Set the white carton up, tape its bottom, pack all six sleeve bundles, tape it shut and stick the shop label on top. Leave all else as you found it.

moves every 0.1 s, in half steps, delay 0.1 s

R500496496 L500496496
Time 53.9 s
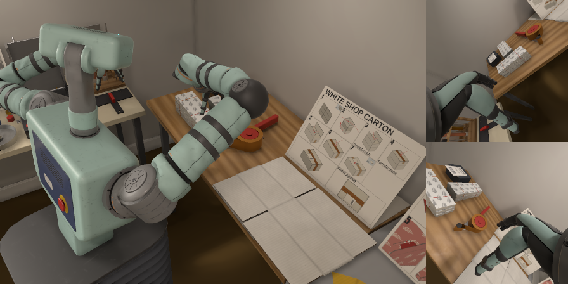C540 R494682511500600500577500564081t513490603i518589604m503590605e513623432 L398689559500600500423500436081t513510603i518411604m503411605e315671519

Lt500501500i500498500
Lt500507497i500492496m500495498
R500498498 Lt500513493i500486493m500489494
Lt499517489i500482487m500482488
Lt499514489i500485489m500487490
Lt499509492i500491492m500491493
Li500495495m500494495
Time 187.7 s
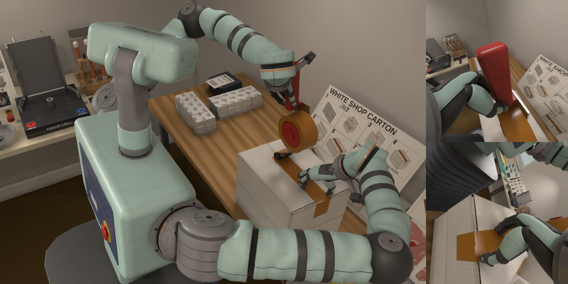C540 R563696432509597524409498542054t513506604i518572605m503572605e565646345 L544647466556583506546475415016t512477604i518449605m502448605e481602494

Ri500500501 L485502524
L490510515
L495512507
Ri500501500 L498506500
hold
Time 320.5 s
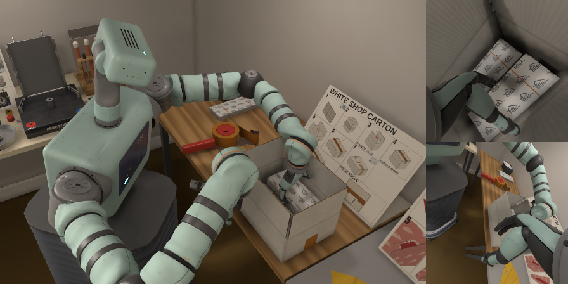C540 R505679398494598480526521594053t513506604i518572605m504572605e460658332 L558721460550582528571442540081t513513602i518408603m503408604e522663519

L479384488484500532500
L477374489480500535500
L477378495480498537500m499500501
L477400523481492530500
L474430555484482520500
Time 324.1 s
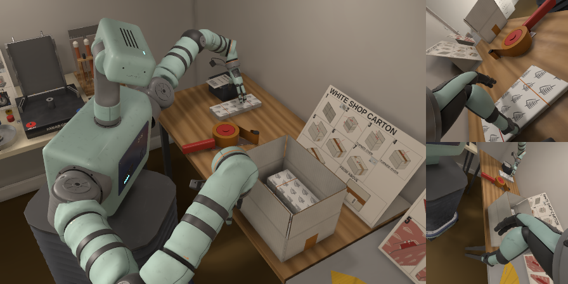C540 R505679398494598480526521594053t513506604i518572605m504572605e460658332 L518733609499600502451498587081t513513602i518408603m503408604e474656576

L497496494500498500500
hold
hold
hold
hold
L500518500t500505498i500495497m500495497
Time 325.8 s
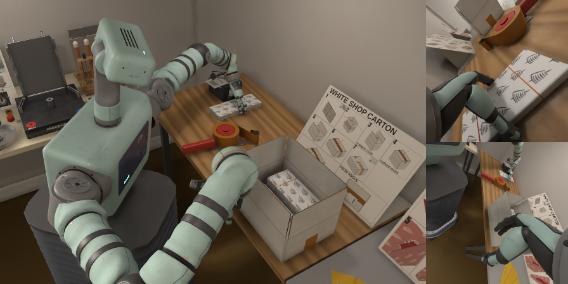C540 R505679398494598480526521594053t513506604i518572605m504572605e460658332 L518749609499600502450498586081t513519599i517406602m503403600e478668575

Lt500488505i500514503m500511504
Lt500488504i501500500m500512503
Lt500501500m500510502
Lt500502499i500495499m500507501
Lt500499500i499509503m500500501
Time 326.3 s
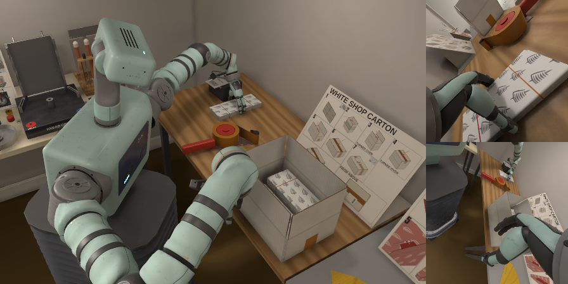C540 R505679398494598480526521594053t513506604i518572605m504572605e460658332 L518748609499600502450497586081t512512602i518410604m503414605e478668575

Lt500483503i499516504m500503500
Lt500471504i499522504m500506501
Lt501469503i500522503m501510500
hold
Lt501473502
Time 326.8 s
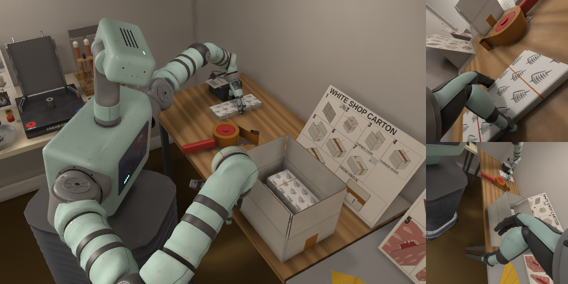C540 R505679398494598480526521594053t513506604i518572605m504572605e461658332 L518748609499600502450498586081t513509603i518415605m504416606e478668575

Lm500510500
hold
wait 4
L500494496
L500484496
L498470496
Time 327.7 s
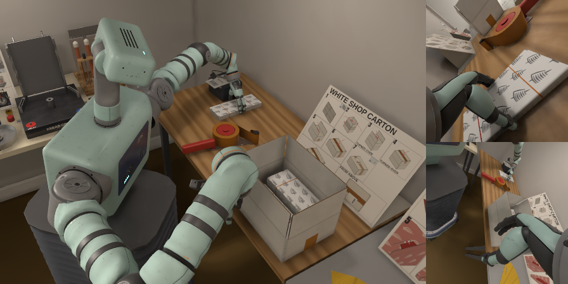C540 R505679398494598480526521594053t513506604i518572605m504572605e461658332 L518747609499600503450497586081t513508603i518414605m504415605e478667575

L499450488498502498500
L501432474500506498500
L506426447500514500500
L509424422500522500500
L513424406500528500500
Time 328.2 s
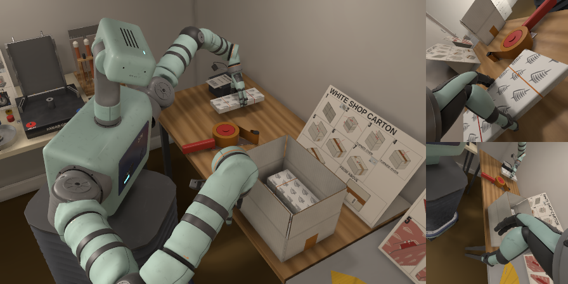C540 R505679398494598480526521594053t513506604i518572605m504572605e460658332 L520731598500600503459497591081t513508604i518414605m504415605e469649576

L516426395500530500500
L517426391502532500500
L517426391502532500500e472480499
L515426391500532500500e482492500
L515428391500532500500t499476501i499522503m500512500
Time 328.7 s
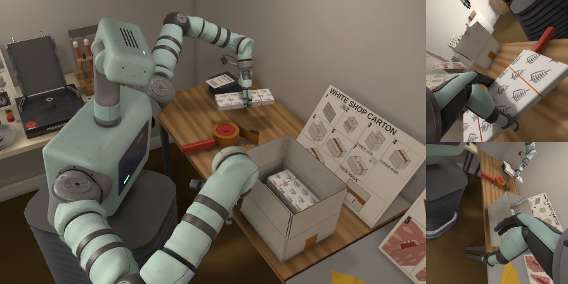C540 R505679398494598480526521594053t513506604i518572605m504572605e461658332 L525714572501600506484495599081t513508604i518414605m504415605e460640575

L515428391500532500500
L517426391500532500500
L515428389500532500500
L515432389500532500500
L517444387500532500500
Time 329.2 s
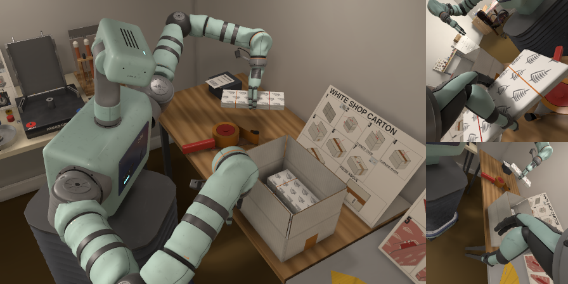C540 R505679398494598480526521594053t513506604i518572605m504572605e461658332 L530693540504600507518492598081t513508604i518414605m504415605e465640574

L517456383500532500500
L518472381500534500500
L518486377500536500500e598528462
L518496375502536498500
L517498373502536498500
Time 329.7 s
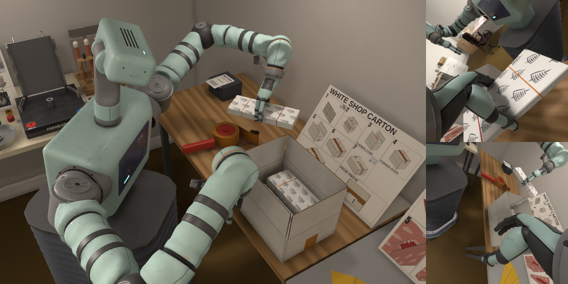C540 R505679398494598480526521594053t513506604i518572605m504572605e461658332 L535687510505600507546491588081t513508604i518414605m504415605e484646569

L517498373502536498500
L517498373502536498500
L517500373500536498500
L518500375500536498500
L517500383502534498500
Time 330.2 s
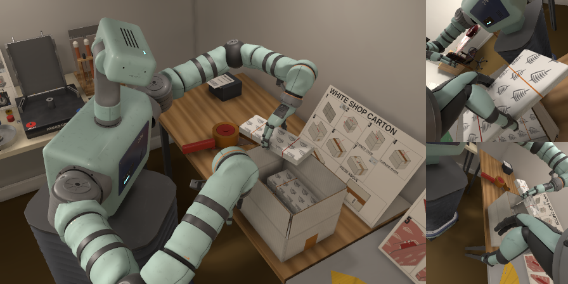C540 R505679398494598480526521594053t513506604i518572605m504572605e460658332 L541688472509599507576489564081t513508604i518414605m504415605e514652539

L516500393502532498500
L511500418500524498500
L506498447500516498500
L503498477
L502498496
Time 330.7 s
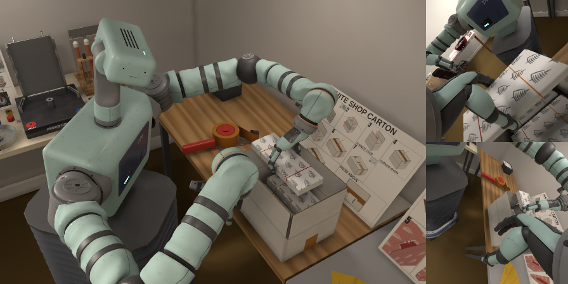C540 R505679397494598480526521594053t513506604i518572605m504572605e460658332 L544688452510599507587488548081t513508604i518413605m504415605e521651518

L498498502498500498500t498477501m500513500
hold
hold
hold
hold
L498496504
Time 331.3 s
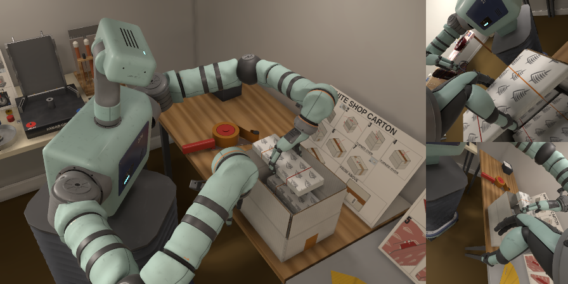C540 R505679398494598480526521594053t513506604i518572605m504572605e460658332 L545688452511599506587488548081t513508604i518414605m503415605e521651517

hold
L496498502
hold
hold
hold
L496516500
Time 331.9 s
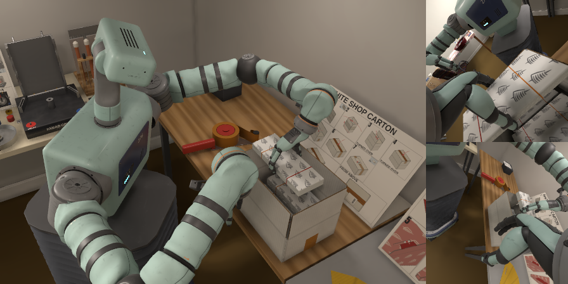C540 R505679398494598480526521594053t513506604i518572605m504572605e460658332 L545689453511599506587488548081t513508604i518414605m503415605e521651518

L494540499500500502500
L492568497498500504500
L489590495
L487600495496500502500
L487598495496500504500
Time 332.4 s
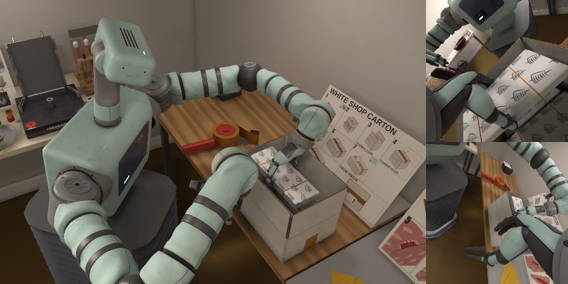C540 R505679398494598480526521594053t513506604i518572605m504572605e460658332 L543704452509599505587490548081t512508604i518414605m503415605e522659519

L487586495
L487570495498500502500
L490552497
L494536499
L496522500
